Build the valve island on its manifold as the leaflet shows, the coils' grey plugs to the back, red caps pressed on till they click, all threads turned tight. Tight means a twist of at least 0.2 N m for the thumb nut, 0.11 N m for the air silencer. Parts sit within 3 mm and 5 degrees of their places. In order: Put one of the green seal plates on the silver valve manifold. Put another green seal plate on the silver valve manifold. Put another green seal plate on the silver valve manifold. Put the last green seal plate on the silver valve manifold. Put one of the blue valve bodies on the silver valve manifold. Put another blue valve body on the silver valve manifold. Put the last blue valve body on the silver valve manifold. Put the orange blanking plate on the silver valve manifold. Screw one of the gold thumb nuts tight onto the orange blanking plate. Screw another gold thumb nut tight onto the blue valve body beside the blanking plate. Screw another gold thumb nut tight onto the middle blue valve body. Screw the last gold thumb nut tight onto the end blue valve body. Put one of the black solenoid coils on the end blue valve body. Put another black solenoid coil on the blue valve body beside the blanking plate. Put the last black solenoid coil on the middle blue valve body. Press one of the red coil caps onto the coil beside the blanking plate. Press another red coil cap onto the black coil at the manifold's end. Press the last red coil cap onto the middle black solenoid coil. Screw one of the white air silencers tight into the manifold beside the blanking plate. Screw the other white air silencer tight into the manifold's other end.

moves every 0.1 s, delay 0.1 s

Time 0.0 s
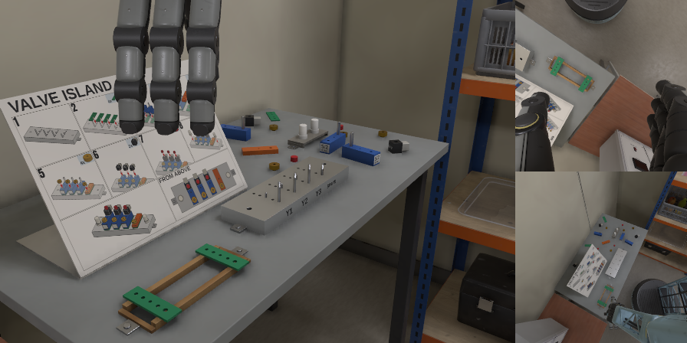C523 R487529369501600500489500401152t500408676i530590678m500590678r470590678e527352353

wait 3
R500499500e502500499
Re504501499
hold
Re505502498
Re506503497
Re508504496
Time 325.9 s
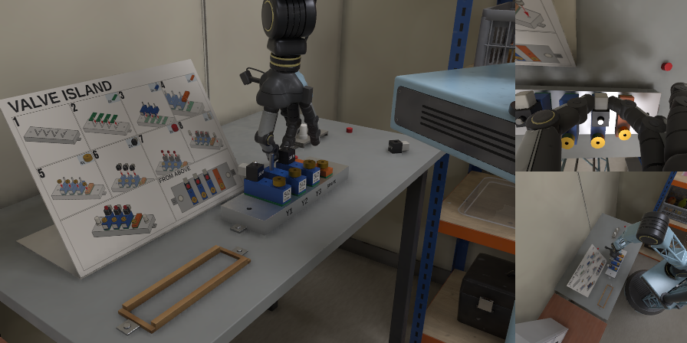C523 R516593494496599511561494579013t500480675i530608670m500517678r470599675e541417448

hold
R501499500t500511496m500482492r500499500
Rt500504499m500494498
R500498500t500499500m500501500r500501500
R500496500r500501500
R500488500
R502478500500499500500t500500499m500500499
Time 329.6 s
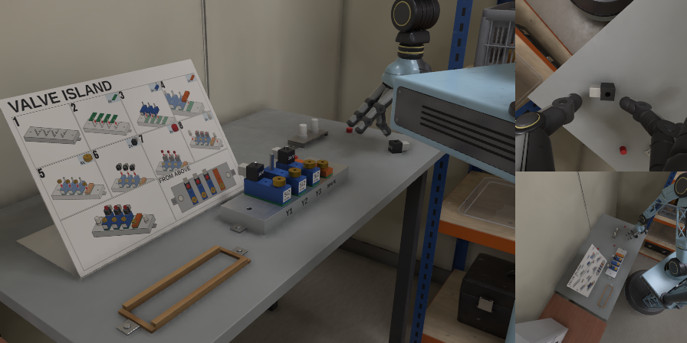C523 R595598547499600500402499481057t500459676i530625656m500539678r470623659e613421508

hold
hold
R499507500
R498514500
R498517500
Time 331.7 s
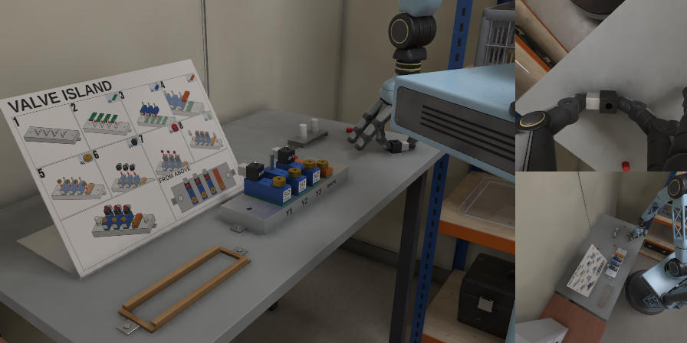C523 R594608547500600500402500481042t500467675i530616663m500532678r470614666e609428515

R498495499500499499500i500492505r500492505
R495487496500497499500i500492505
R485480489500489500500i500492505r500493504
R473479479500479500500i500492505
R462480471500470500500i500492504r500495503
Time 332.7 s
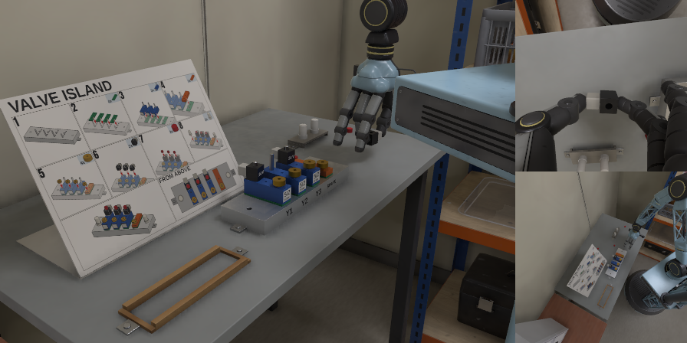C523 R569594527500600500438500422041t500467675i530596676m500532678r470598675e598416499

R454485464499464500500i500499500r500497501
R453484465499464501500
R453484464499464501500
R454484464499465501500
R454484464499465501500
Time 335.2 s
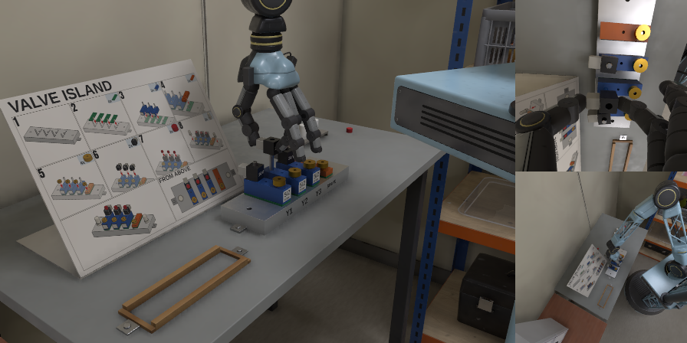C523 R509583482501600498580498440041t500467675i530594676m500532678r470595676e575420496

R500506499
R500507500
R500506500
R500505500
R501506500
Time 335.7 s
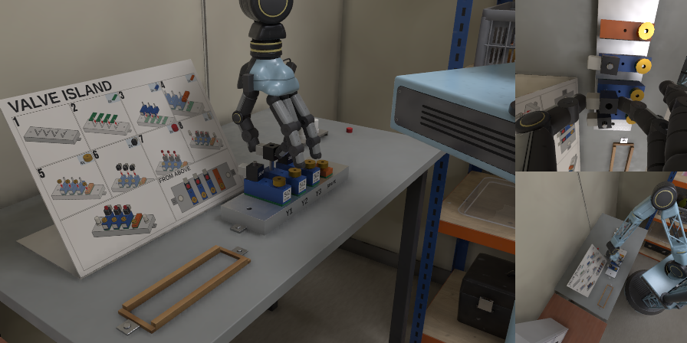C523 R509586482501600499580498440041t500467675i530594676m500532678r470595676e573422497

R501506500
R500506500
R500506500
R500506500
R500506500
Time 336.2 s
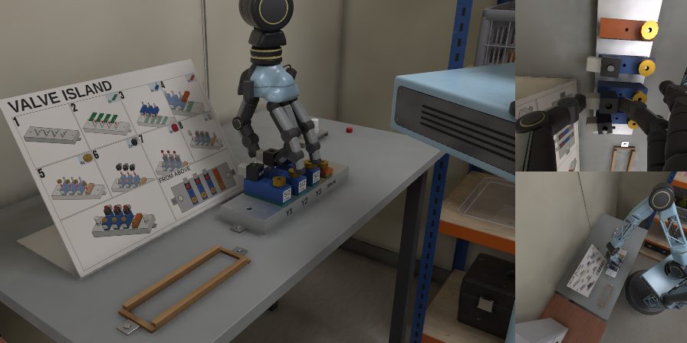C523 R509590482501600498580498440041t500467675i530594676m500532678r470595676e571424497

R500505500
R500506500
R500506500
R500504500
hold
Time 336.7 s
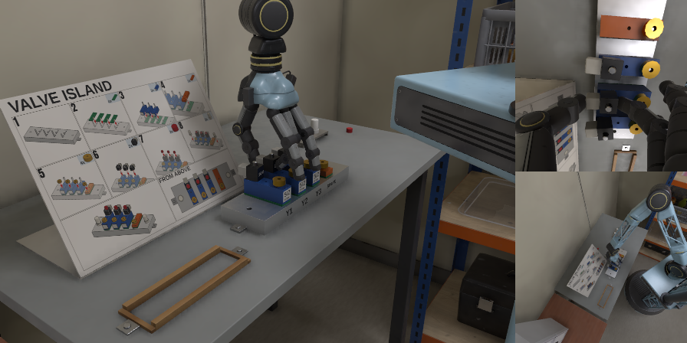C523 R509592482501600499580498440041t500467675i530594676m500532678r470595676e569425498

hold
R500500500
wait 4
Rt500506499m500489497
R501499500t500502500m500497500
R501498500t500499500m500501500
R500496500
R500489500t500499500m500501500
R501479501
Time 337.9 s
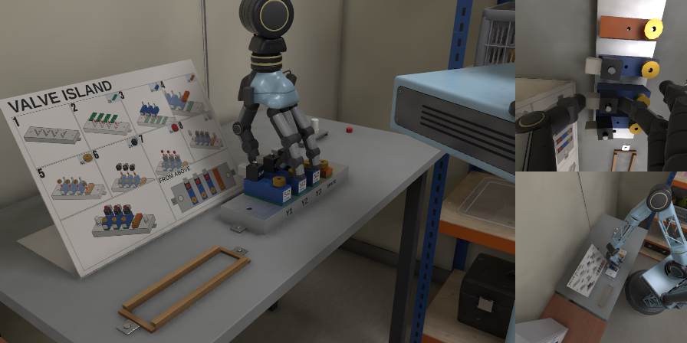C523 R509591482501600498580498440045t500465676i530594676m500534678r470595676e570424497

R505466505500502500500t500497500m500503500
R510461512500503500500t500498500i500509496m500501500r500508496
R518472523501505500500t500495500i500517491m500505500r500519490
R523491530501505501500t500495500i500520488r500520488
R518509524500504501500i500516489r500516489
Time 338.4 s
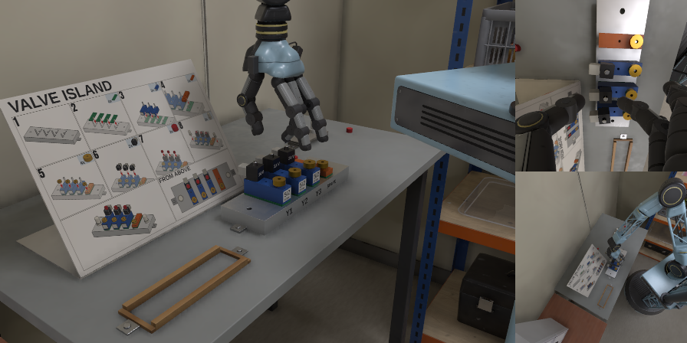C523 R514577488501600500577499436051t500462676i530606671m500537678r470608670e584415494

R510517513500503500500i500514490r500512491
R502513503i500510492r500509493
R500506500i500506495r500506495
hold
Ri500504496
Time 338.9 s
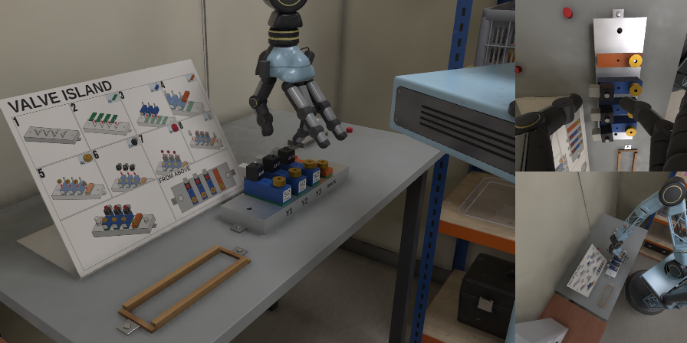C523 R517582493500600500575500433057t500459676i530621660m500539678r470624658e583418497

hold
hold
R500507500i500503497
R500514500
R499518500
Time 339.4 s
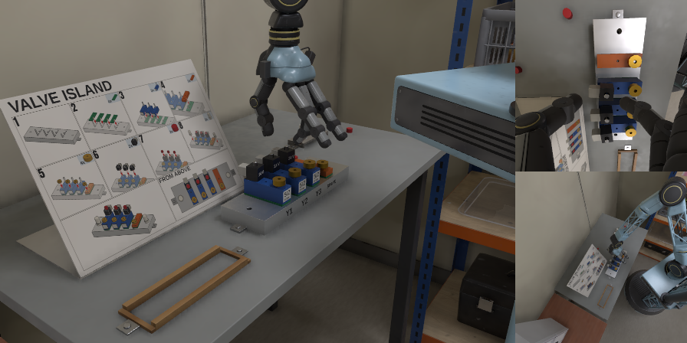C523 R517584493500600500575500433057t500459676i530621660m500539678r470625657e581419498

R499516500i500503497
R500515500
R500513500t500501500i500504496m500498500
R501509500t500505500m500495500
hold
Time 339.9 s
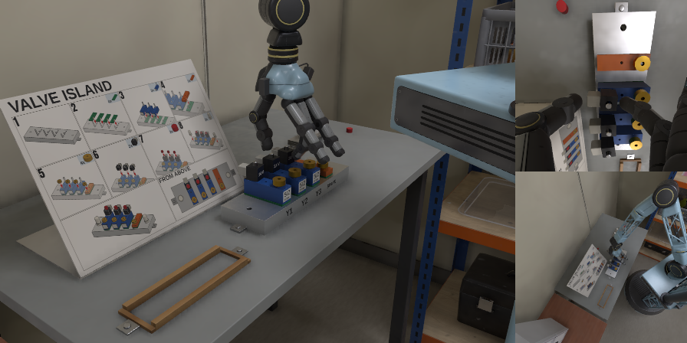C523 R517591493500600500575499433056t500459676i530620661m500538678r470625657e576423500

R500501499t500505500m500495500
R500500500t500505500m500495500
Rt500505500m500495500
Rt500505500m500499500
Rt500502500i500504496m500495499r500499501
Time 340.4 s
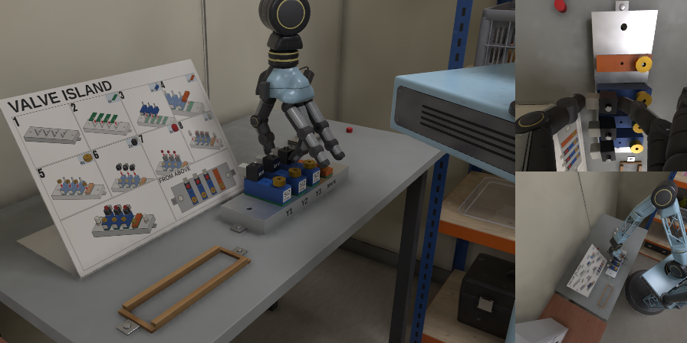C523 R517592493500600500575500433044t500466676i530620661m500533678r470625657e576423500

Rt500506498i500501499m500489497r500495504
Rt500508497i500497503m500483495r500493506
Ri500494504m500485496r500493506
Rt500510498i500494505m500484496r500492506
Ri500493505m500485496r500492506
Ri500492505r500492506
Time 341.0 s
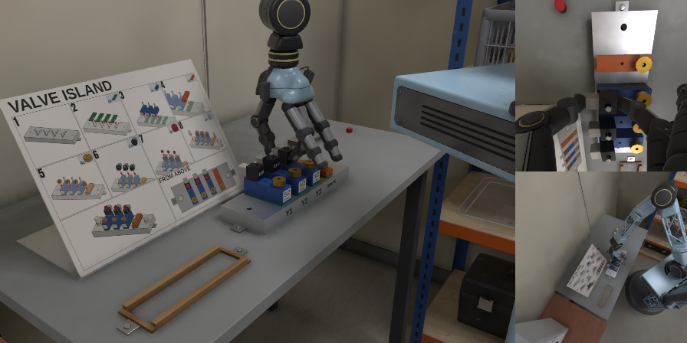C523 R517592493500600500575500433042t500466675i530613667m500531678r470615665e576423500

R500500500500498500500i500494504r500492505
R500500500500496500500i500495503
R499500499500495500500i500495503r500497502
R499500499500494500500i500497502r500495503
R500500499500495500500i500497501
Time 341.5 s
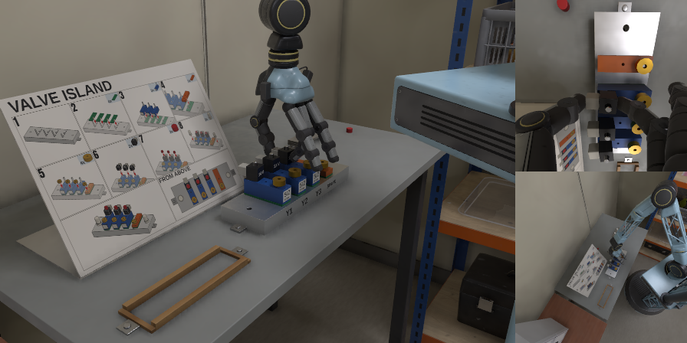C523 R517592493500600500578500437041t500466676i530603673m500531678r470606671e576424501

R500500500r500497501
Rr500498501
Ri500496502r500498501
Ri500495502r500496502
Rt500507498i500496502m500489497r500498501
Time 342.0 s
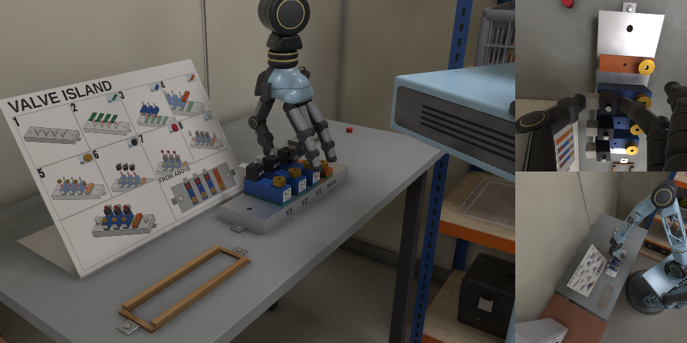C523 R517592492500600500580500440041t500466676i530598675m500531678r470600674e577424501

Rt500502499i500501499m500496499r500501500
R500499500t500499500i500504498m500501500r500503499
R500498500r500502499
R500496500t500499500
R501488500t500499500m500501500
R500479499t500497500m500503500
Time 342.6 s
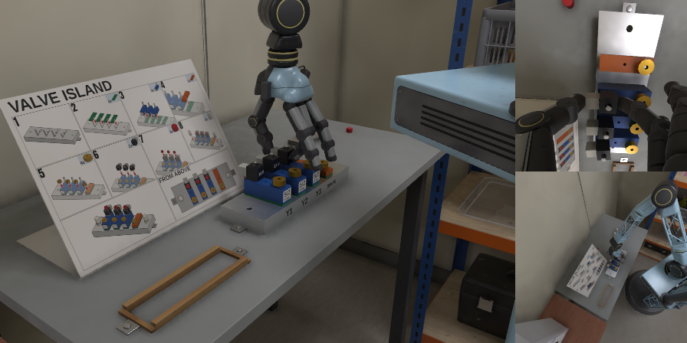C523 R517591492500600500580500440045t500464676i530600674m500533678r470601674e578423500

R495468492500498500500t500495500m500504500
R488464484500497500500t500498500i500508495m500502500r500508495
R478470471500495500500t500496500i500515491m500504500r500513491
R471483461500494500500i500518488r500517488
R468497456499493500500i500515489r500514490
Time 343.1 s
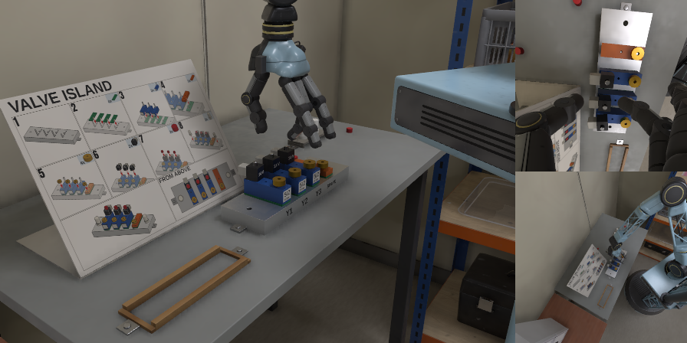C523 R511576484500600500583500444054t500460676i530611668m500537678r470610668e580416493

R470507459499494500500i500510492r500510492
R481514473500496500500r500506495
R490517487500497500500i500503497
R497512496r500504496
Ri500501499r500503497
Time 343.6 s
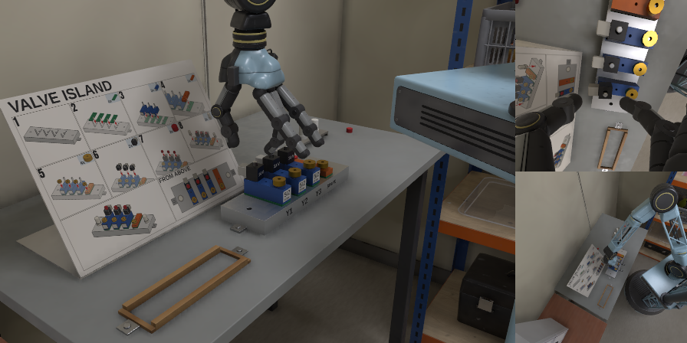C523 R501581470501600500587499451057t500459676i530623658m500539678r470623659e568421492

hold
R500499499r500504496
Rr500504496
R500500500
R500501500
R500507501r500503498
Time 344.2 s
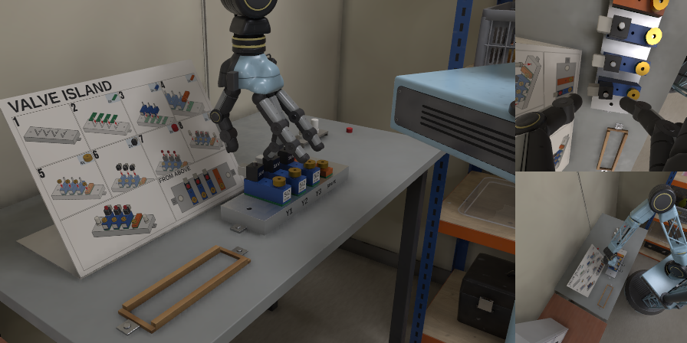C523 R501582470500600500587500451057t500459676i530624657m500539678r470622659e568421492

R500514501
R500517501
R500517500
R500515500500500501500
R500513500t500502500m500498500
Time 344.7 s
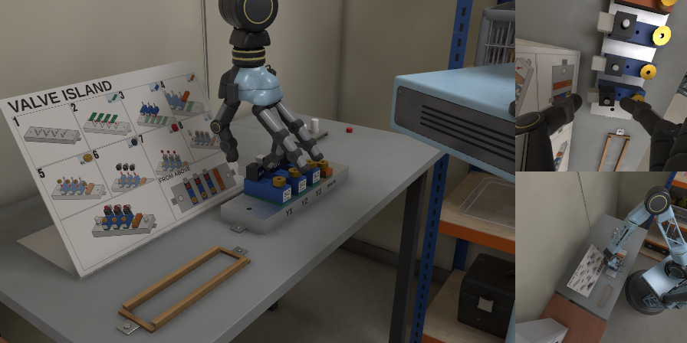C523 R500589470500600500587500451057t500459676i530624657m500539678r470624657e562425493

R501509500t500505500m500495500
hold
Rt500505500m500495500
Rt500505500m500495500
Rt500505500m500495500
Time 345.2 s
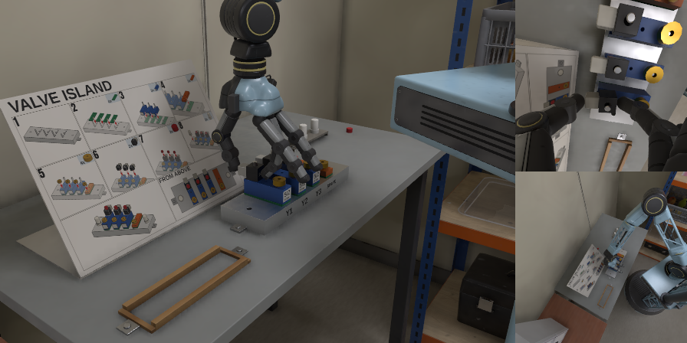C523 R500592470500600500587500451047t500463676i530624657m500534678r470625657e561426493

Rt500499500m500495500
Rt500503499i500499501m500495499r500499501
Rt500507498i500495504m500490497r500494505
Rt500511498i500493506m500486496r500493506
Rt500510498i500492506r500492506
R500500500t500511498i500492506m500486496r500492506
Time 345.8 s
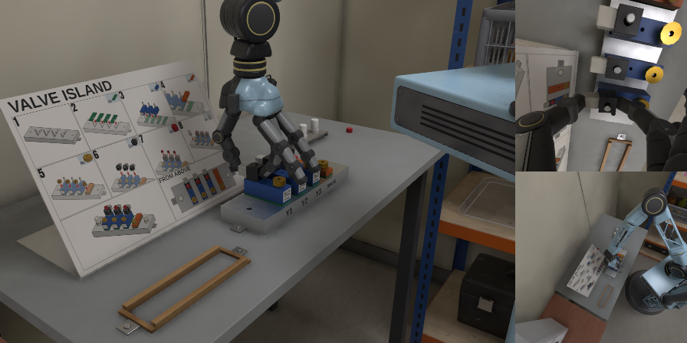C523 R500592470500600500587500451042t500466676i530618662m500531678r470618662e561426493

Ri500492506r500492506
Ri500492505r500492505
R500500500500501500500i500492505m500485496r500492505
R500500500500503500500i500492505r500492505
R500500501500505500500i500492505r500492505
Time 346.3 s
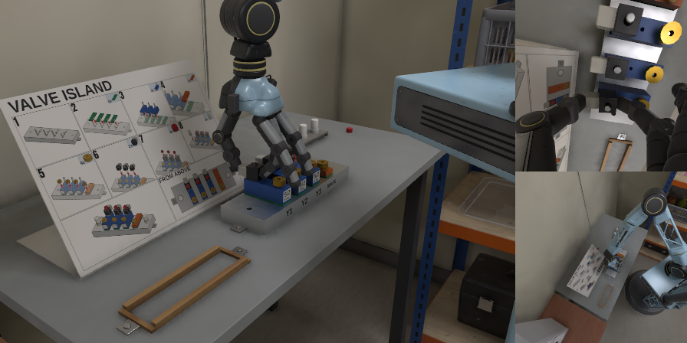C523 R500592470500600500586500450041t500466676i530606670m500531678r470606670e561426493

R500500501500507499500i500492504r500492505
R500499501500507499500i500491504r500493504
R500499500499507500500
hold
R501500500500502500500
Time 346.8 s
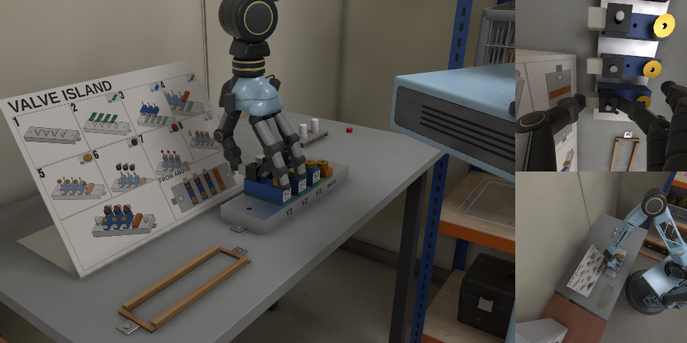C523 R500592471500600499580499441041t500466676i530595675m500531678r470597676e561426492

hold
hold
hold
hold
R500499500t500508498m500489497
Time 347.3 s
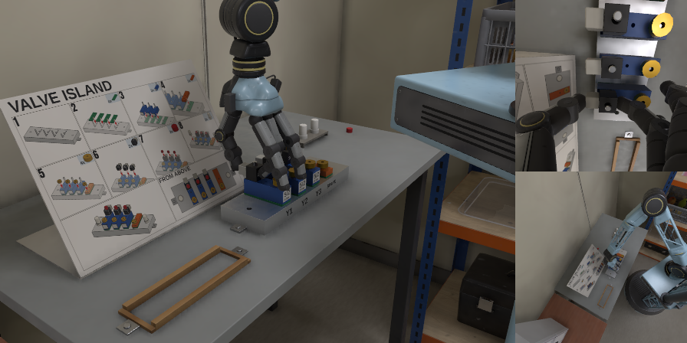C523 R500592471500600500580499440041t500466676i530595676m500531678r470597676e560425492

Rt500503499m500496499
R500498500t500499500m500501500
R500496500
R500490500t500499500
R501484500t500499500m500501500
R500481500t500497500i500502499m500503500r500502499
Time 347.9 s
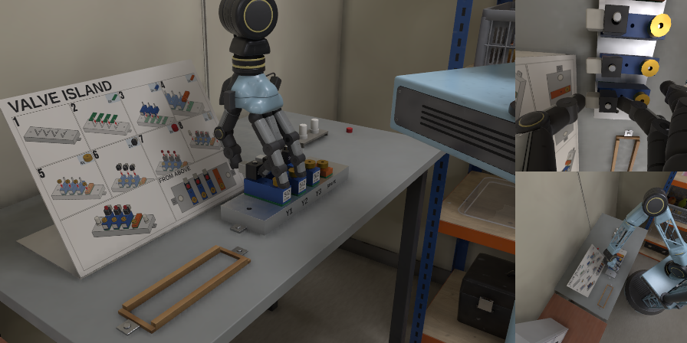C523 R500589471500600500580499440045t500464676i530595676m500533678r470597676e563423492

R500482500t500495500i500511495m500505500r500510494
R500489500t500496500i500516491r500516490
Rt500498500i500520488m500502500r500520487
Ri500518488r500516489
Ri500513491r500512491
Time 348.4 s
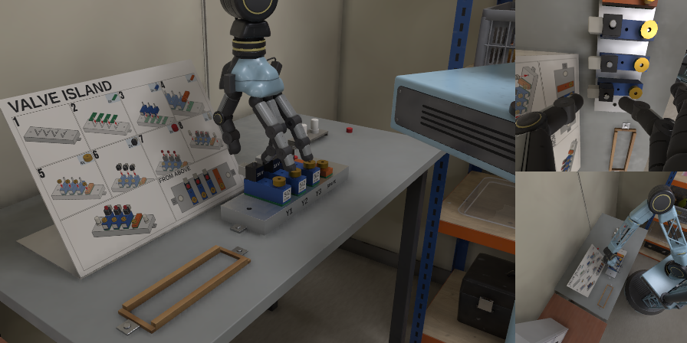C523 R500583471500600500580499440054t500460676i530614665m500537678r470615665e566421491

Ri500507494
R500499500t500497501m500503501
Rt500484505i500502498m500515504r500502498
Rt500465505i500503497m500534504
Rt500455500i500503497m500543500
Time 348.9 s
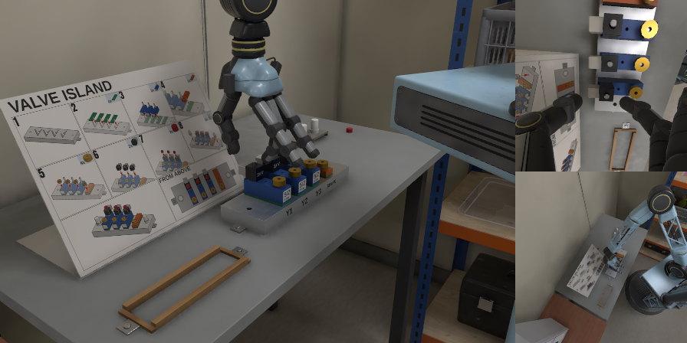C523 R500583471500600500580499440071t500452679i530621661m500547681r470624658e566421491

Rt500464497i500505496m500537496
Rt500479496i500503497
Rt500487495
Rt500493497i500505496
Rt500496498i500503497
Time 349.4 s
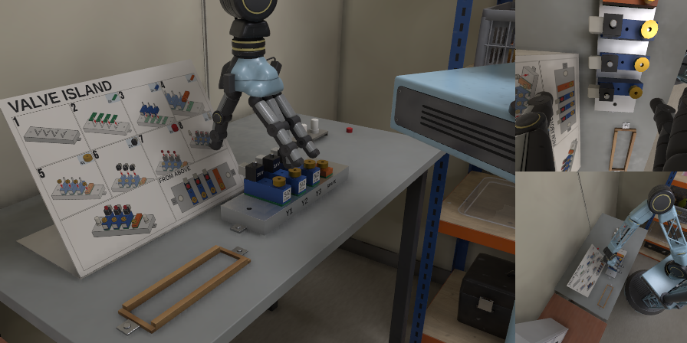C523 R500583471500600500580499440152t500410677i530620662m500589679r470625657e566421491

R501498501t500502499i500505496m500497499
R501495502500501500500t500506500m500494500
R502492503500502500500t500509500m500491500
R502491504500502500500t500510500m500491500
R503492506500504500500t500510500m500490500
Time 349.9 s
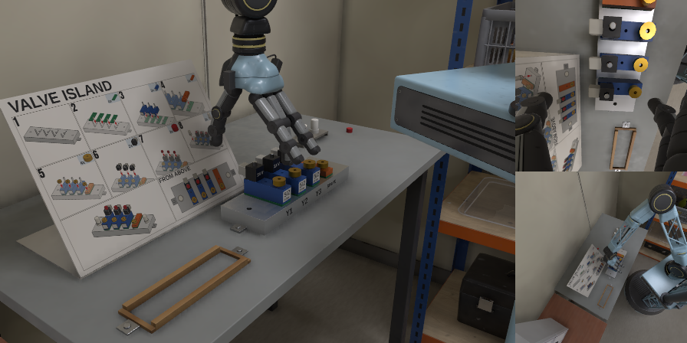C523 R501581472500600500579500439142t500416676i530623659m500581679r470625657e569419490

R504493509500507500500t500508499m500490499
R505493513500510500500t500507499m500490499
R507494516500512500500t500506500m500490500
R507495518500514500500t500507500m500490500
R508497517500515500500t500507500m500489500
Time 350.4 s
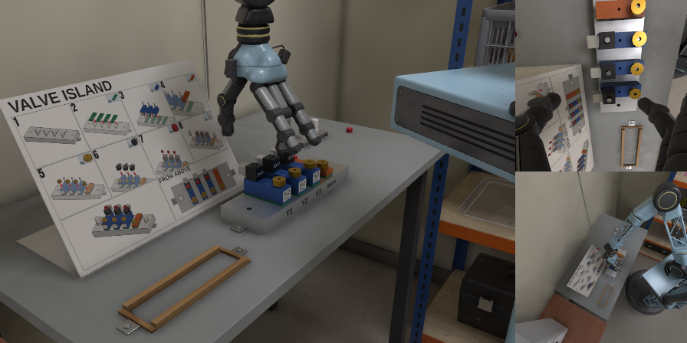C523 R503578477500600500569500428115t500427676i530623659m500566678r470625657e573416490

R508498518500515500500t500508500m500489500
R508499519500515500500t500509500m500489500
R508499519500515500500t500509500m500488499
R508499519500515500500t500509500m500488493
R508500519500515500500t500509500m500488488
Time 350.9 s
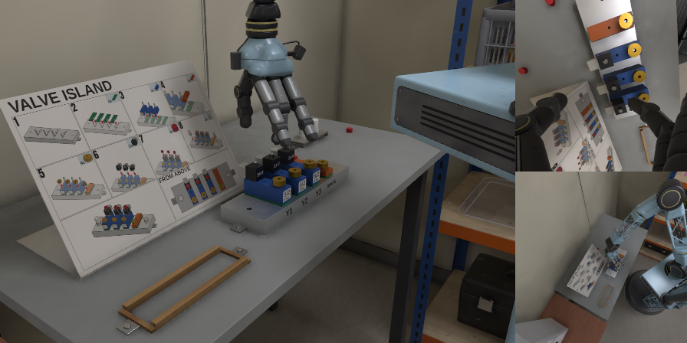C523 R507577487500600499548499412086t500438676i530623659m500548677r470625657e577415490

R508501520500515500500t500509500m500489485
R508502520500516500500t500509500m500490489
R508501519500516500500t500509497m500491494
R509501519501515500500t500510492m500491498
R509501519501515500500t500511487m500497499
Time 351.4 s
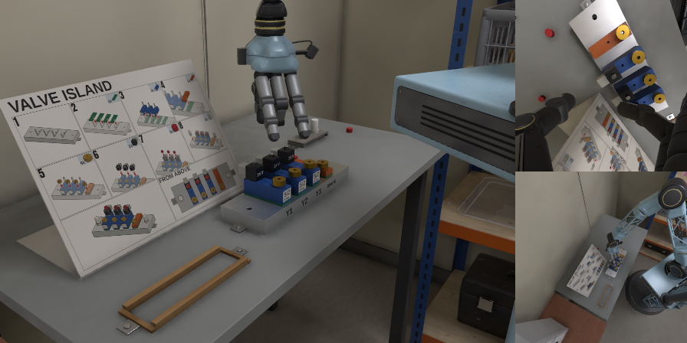C523 R511577496500600499522499402056t500451675i530623659m500531661r470625657e579414491

R508501519500515500500t500511484m500496499
R508501520500515500500t500510489
R508502520500515500500t500509494m500498500
R508503519500515500500t500507498
R508504518500515500500t500501502
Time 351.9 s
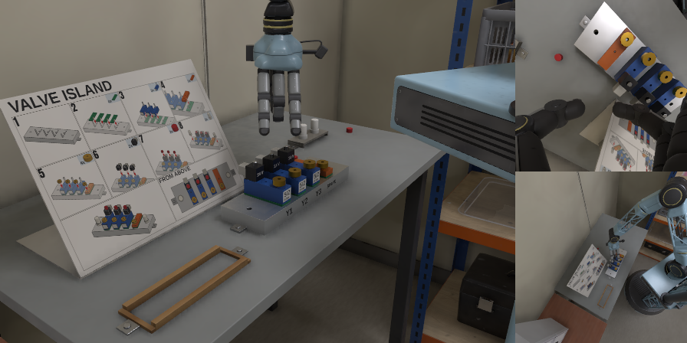C523 R515578506500600499496499400034t500468657i530623659m500526660r470625657e581415492

R508504519500515500500t500499502i500500499m500492497r500497502
R508504518501515500500t500503500i500502498m500500501r500500499
R508505518501516499500i500504497m500502500r500501499
R508507518500516499500i500503497m500504501
R507508518500515500500i500503497
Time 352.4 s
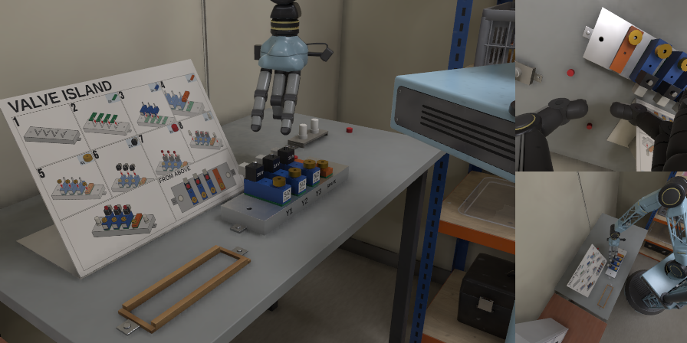C523 R519581515500600500469500405030t500471658i530623659m500525660r470624657e581416494

R507509518500515500500
R508509517501515500500
R507510516501515500500
R506512515500515501500
R506514513500515500500
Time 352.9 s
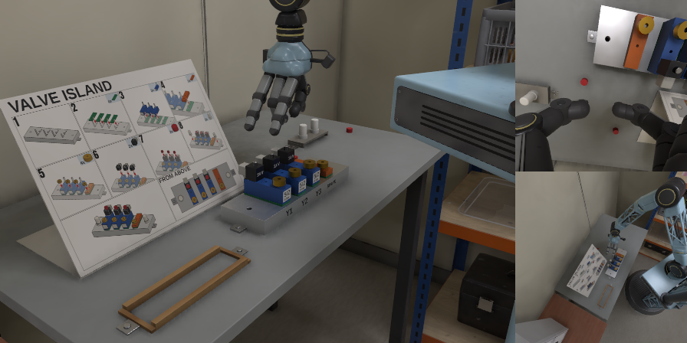C523 R522585524500600500445500417030t500472658i530624657m500526660r470625657e579419497

R506516513500515500500
R505516511501515500500
R504516510501514500500
R503516508501513500500
R502518506500511500500
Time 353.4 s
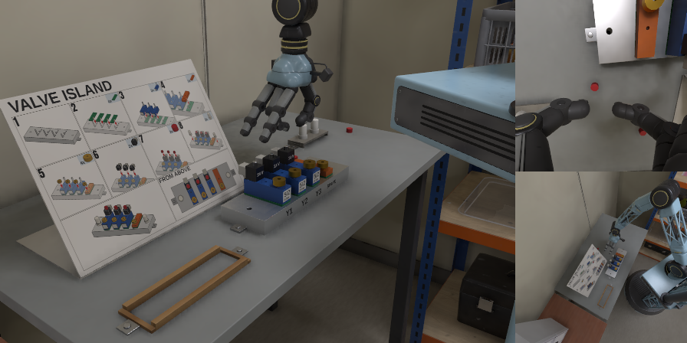C523 R525593530500600500425500433030t500472658i530625657m500526660r470625657e575424500

R503518505500510500500
R502517504500509500500
R501515503501506501500
R501512502501503500500
R501510501500501500500
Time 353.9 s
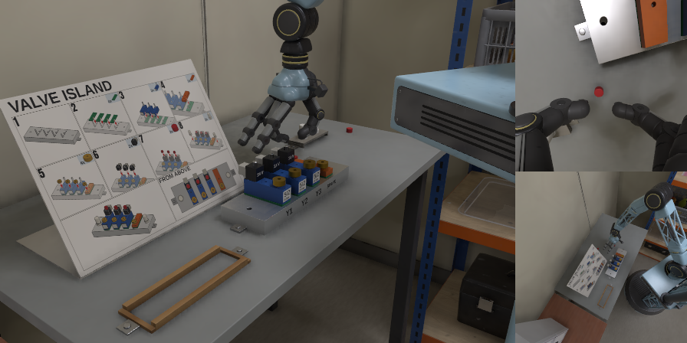C523 R526602532500600500416500446030t500472658i530625657m500526660r470625657e570430503

R500509500
R500508500
hold
hold
hold
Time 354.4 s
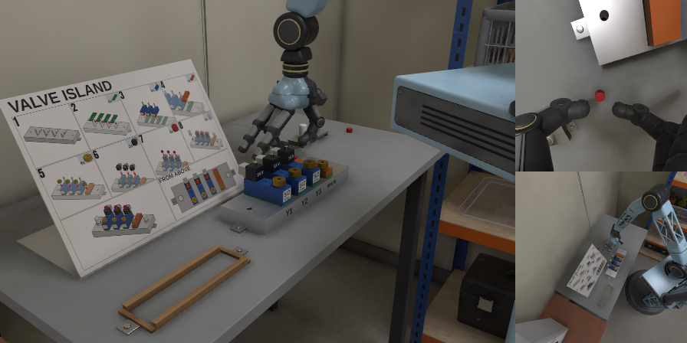C523 R526605532500600500416500446030t500472658i530625657m500526660r470625657e569432505

hold
R500506501
R501512501
R501515501
R500514500
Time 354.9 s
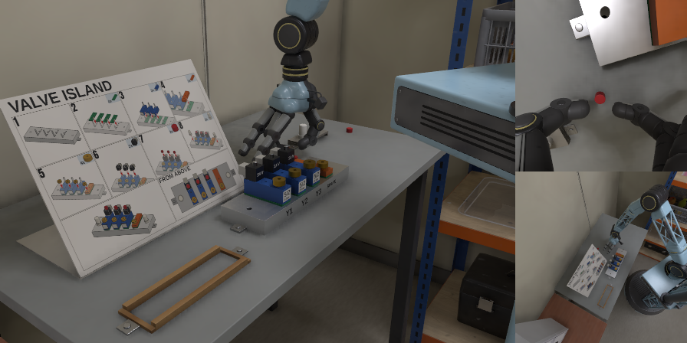C523 R526609532500600500416500446030t500472658i530625657m500526660r470625657e567434506

R500512500
R500512500t500501500m500499500
R500508500t500505500m500495500
hold
R500500500m500495500
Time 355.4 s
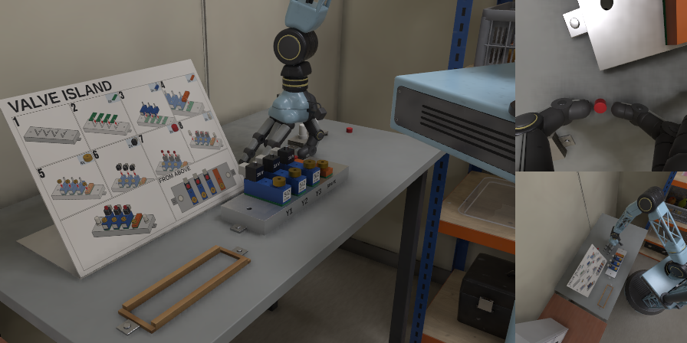C523 R526614532500600500416500446023t500475658i530625657m500522660r470625657e565438508

Rt500503500m500496500
Rt500503500m500495500
Rt500503500m500495500
Rt500504500m500495500
Rt500500499m500499499
Rt500501499i500495504m500497498r500495504
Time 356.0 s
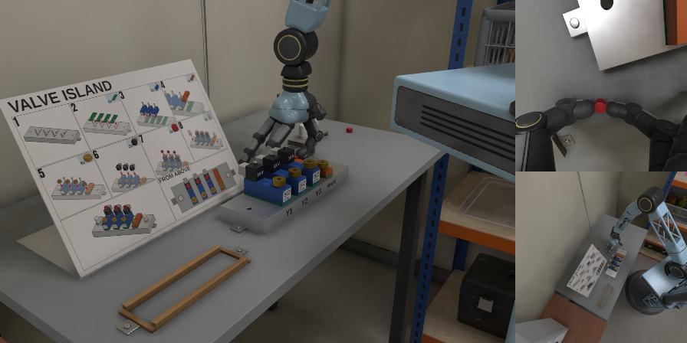C523 R526614532500600500416500446014t500479658i530625657m500517661r470625657e565438508

Ri500493506r500493506
Rt500502499i500493506m500496498r500493506
Ri500492506m500496499r500492506
Ri500492506r500492506
Rt500503499i500492506r500492506
